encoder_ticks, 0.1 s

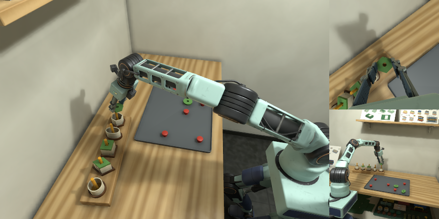R joints -15 58 -54 54 -136 -58 -3, 782 -122 988, 40 -18 -90, -39 -92 1, 48. Torso joints 302. Base. Camera 454 461 1606, 13 -69 -71, -98 -20 1
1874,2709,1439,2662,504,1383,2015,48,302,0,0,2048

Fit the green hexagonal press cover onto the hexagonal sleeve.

1895,2737,1445,2615,512,1378,2028,38,302,0,0,2048
